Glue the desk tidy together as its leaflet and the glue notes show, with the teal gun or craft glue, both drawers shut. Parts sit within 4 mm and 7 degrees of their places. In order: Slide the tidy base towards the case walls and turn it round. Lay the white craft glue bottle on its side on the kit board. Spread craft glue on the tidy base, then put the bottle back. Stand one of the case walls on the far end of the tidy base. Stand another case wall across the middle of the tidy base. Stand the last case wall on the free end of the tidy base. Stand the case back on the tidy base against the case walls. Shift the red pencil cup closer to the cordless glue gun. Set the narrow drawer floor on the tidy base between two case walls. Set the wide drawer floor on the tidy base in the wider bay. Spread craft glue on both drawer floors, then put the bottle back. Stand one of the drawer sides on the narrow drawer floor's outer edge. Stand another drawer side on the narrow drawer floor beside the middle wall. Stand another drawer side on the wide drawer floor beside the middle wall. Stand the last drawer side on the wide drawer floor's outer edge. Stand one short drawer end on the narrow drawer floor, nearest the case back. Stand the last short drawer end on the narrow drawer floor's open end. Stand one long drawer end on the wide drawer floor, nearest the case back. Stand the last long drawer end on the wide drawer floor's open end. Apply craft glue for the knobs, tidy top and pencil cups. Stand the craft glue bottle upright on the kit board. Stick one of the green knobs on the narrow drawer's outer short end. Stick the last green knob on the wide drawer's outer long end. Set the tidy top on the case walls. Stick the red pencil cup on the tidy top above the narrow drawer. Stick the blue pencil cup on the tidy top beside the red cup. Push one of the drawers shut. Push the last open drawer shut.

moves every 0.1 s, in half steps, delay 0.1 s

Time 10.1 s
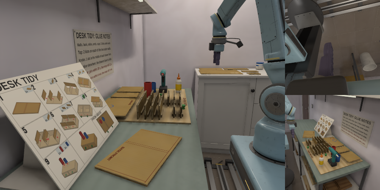C515 R590532498501600500519500598072e596449423

hold
R500504500
R500516500e500516500
R500532500e500534500
R500546500e499544502
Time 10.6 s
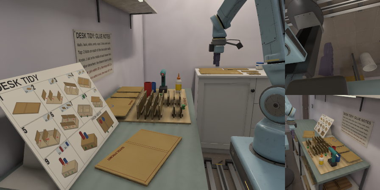C515 R590535498501600500519500598072e596450423

R500550500e498542504
R500546500e499540502
R500542500e500540500
R500542500e500542500
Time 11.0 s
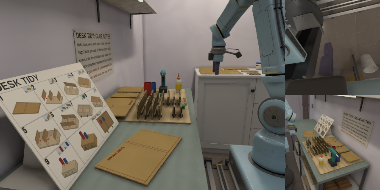C515 R590545498501600500519500598072e595459423

R500540500e500540500
R500538500e500540500
R500538500e501540498
R500530500e503538495
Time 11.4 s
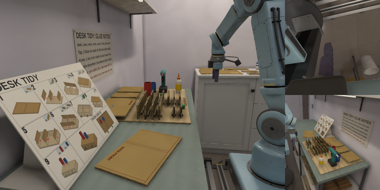C515 R590554498501600500519500598072e595468423

R500516500e503528495
hold
hold
hold
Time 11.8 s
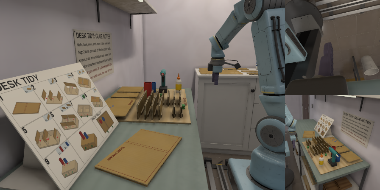C515 R589557498501600500519500598072e596474422

hold
R490504484500494500500
R476506463500488500500
R462508442500482500500
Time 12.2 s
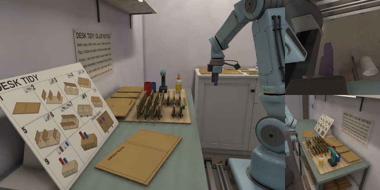C515 R588557496501600500516500599072e596473422

R453510429498478499500
R447510419498476499500
R445512415498474499500
R444512413498472499500
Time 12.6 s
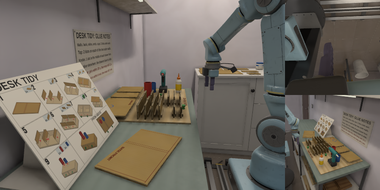C515 R577559480501600499499501600072e599471412

R444512413498472499500
R446512414500472500500
R445512415500472500500
R442512412498472499500
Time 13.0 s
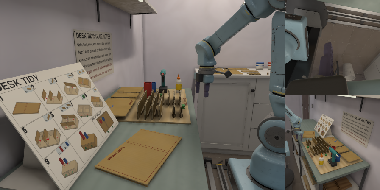C515 R565562461502600499478501598072e604470403

R443512414498474499500
R442512412498474499500
R443512414497472501500
R443512414497472501500
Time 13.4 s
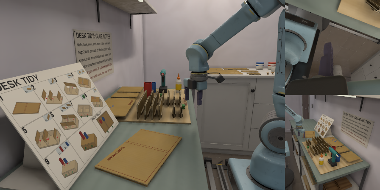C515 R551565441503600499458502591072e605470399

R443512414498474499500
R443512414498474499500
R441512413497472501500
R443512414497472501500
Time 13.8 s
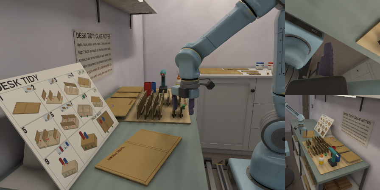C515 R539567423504600498440504580072e601470399

R441512413498472499500
R441512413498472499500
R442510416499474502500
R443510414499474502500
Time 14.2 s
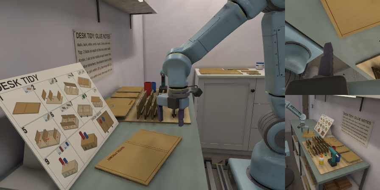C515 R526570403505600498424505565072e592471399

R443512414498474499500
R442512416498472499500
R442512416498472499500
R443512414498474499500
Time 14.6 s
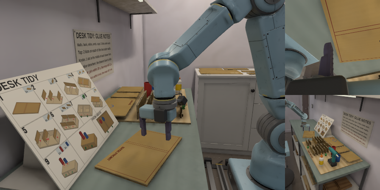C515 R513572384505600499412505548072e579474398

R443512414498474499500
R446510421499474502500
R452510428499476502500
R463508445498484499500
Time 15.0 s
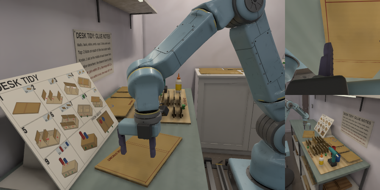C515 R501575366506600499405506529072e564479395

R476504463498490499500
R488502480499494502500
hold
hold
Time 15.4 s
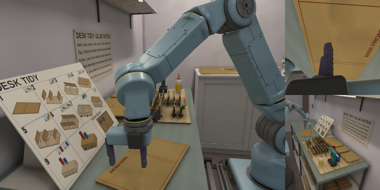C515 R496576359506600499403506522072e557483392

hold
hold
R505500487
R509500469500498500500
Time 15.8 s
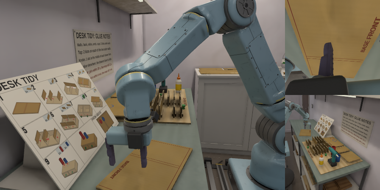C515 R496576359506600499403506523072e557483392

R516500452
R519500442
R520500436500498500500
R518500439
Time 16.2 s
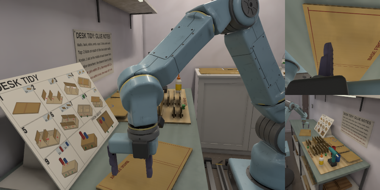C515 R500576348506600499402506521072e557483388

R514500455
R511500470
R506500485498500499500
hold
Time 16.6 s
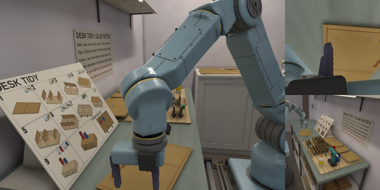C515 R503576339506600499402506521072e556484383

hold
hold
R500518500
R500536500
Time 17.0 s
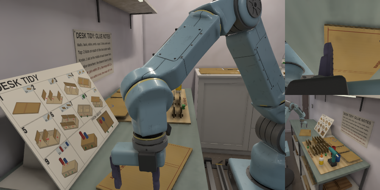C515 R502576339506600498402506521072e556484383

R501542498
R501536498
R500528500
R500518500500502500500
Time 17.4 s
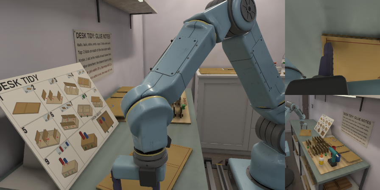C515 R502584338506600498402506521071e553487382

R502518501
R501516503
R495514509499506493500
R489514517499514493500
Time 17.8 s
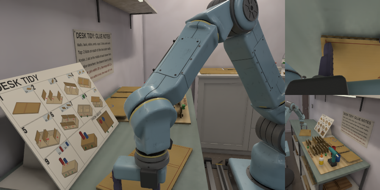C515 R502585338503600499402503522071e553486381

R479514527500522491500
R474514534498530490500
R467514542497534492500
R466514548497536492500
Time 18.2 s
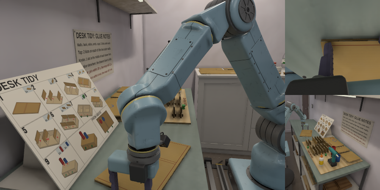C515 R497585343503600498407503537070e552487383

R464514549497538492500
R463514551497538492500
R465514551497536492500
R465514550497536492500
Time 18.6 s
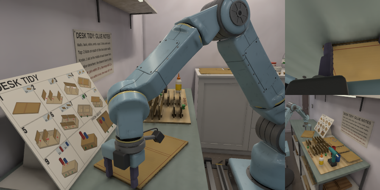C515 R489585353502600497420503560070e550488385

R466514548497538492500
R467514546496538494500
R469514543495536493500
R468514544495538493500
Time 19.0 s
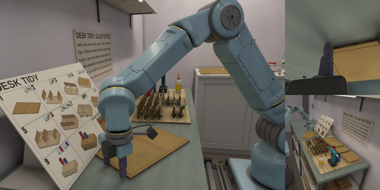C515 R482585363501600498438503578070e548489388

R470516541494536495500
R471516539494536495500
R475516536494534495500
R479516532494530495500
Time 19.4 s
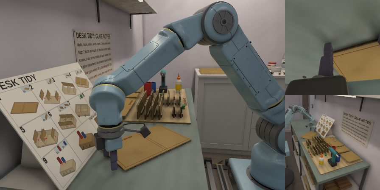C515 R476585371501600497460503592069e545491389

R485514524491522495500
R490514520491516495500
R495516513493510496500
hold
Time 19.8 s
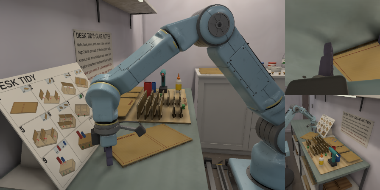C515 R473585375500600497474503596069e543493390

hold
hold
R501502503
R501488503
R500472500
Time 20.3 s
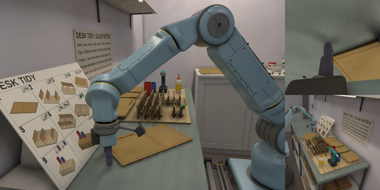C515 R473585375501600497474503597072e543493390

R502462501
R500466500
R500474500
R500486500
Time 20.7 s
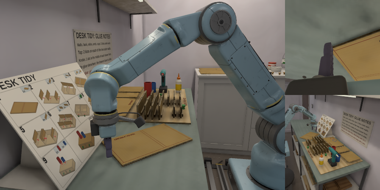C515 R473578376501600494475506597072e545491392

hold
hold
hold
R504500500500494500500
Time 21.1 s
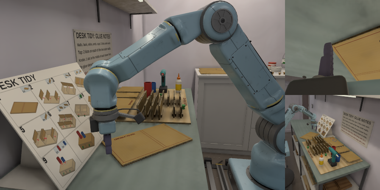C515 R473576376502600494475506597072e546490392

R508500502500486500500
R512500504500480500500
R515502506500474500500
R519500507500468500500
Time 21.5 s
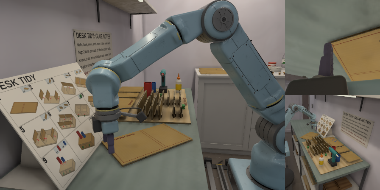C515 R475576376502600494463506593072e547490393

R519500507500466500500
R519500507500466500500
R519500507500468500500
R520500506500470500500
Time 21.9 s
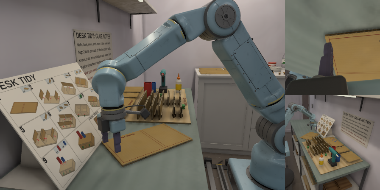C515 R479576378504600495441506580072e549488395

R515500506502474501500
R512500504503480499500
R508500502501486498500
R504502502498492499500
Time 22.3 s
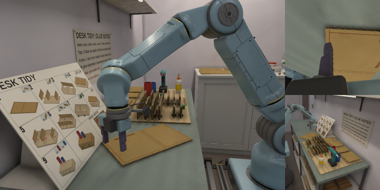C515 R482576378505600496427506569072e551486396

hold
hold
R500500500
R500502500
R500518500
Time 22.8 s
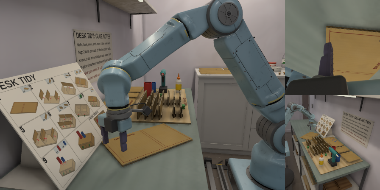C515 R482576379505600496426507567072e551486397

R501534498500498500500
R501540498
R500536500
R500528500
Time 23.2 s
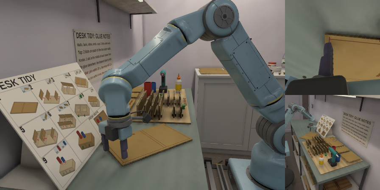C515 R483584379505600496425507566072e548489397

R500518500502502501500
R502510501
R500510500
R498510499498506499500
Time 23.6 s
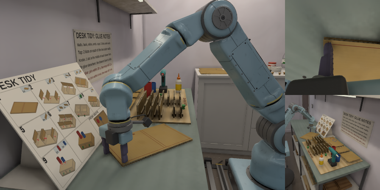C515 R483585379504600496426506567072e548489397

R495510497498514499500
R490510493500522500500
R487510491500528500500
R486510493500532500500
